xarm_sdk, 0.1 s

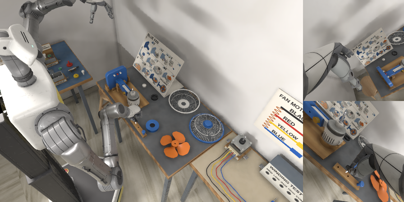R 465 -58 884, 8 -6 -99, 98 19 7, 0, tips 17 39 134, 18 58 135, 7 47 74, -11 44 67. L 529 385 1314, 0 0 -100, -100 0 0, 104, tips 9 10 133, 25 -112 135, 7 -113 135, -11 -113 131. Base. Camera 122 -718 1959, 36 52 -77, 83 -56 1
right.set_servo_cartesian([465.1, -57.6, 884.4, 176.1, 4.5, 100.7])
right.set_gripper_position(0)
right.move_thumb(16.7, 39.5, 134.0)
right.move_index(17.6, 57.9, 135.4)
right.move_middle(7.1, 47.1, 74.5)
right.move_ring(-10.8, 43.9, 66.5)
left.set_servo_cartesian([528.9, 385.1, 1314.1, 179.9, -0.1, -90.0])
left.set_gripper_position(850)
left.move_thumb(8.8, 9.9, 133.1)
left.move_index(24.9, -112.5, 134.8)
left.move_middle(6.5, -112.6, 135.3)
left.move_ring(-11.4, -113.3, 131.3)
base.move(0.0, 0.0, 0.0)

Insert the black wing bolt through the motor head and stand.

right.set_servo_cartesian([460.7, -33.5, 889.4, 172.1, 11.0, 114.5])
right.set_gripper_position(3)
right.move_thumb(17.8, 49.5, 130.9)
right.move_index(19.6, 48.5, 131.9)
right.move_middle(7.1, 47.1, 73.4)
right.move_ring(-10.8, 44.9, 65.0)
left.set_servo_cartesian([528.7, 385.0, 1314.2, 179.9, -0.1, -90.0])
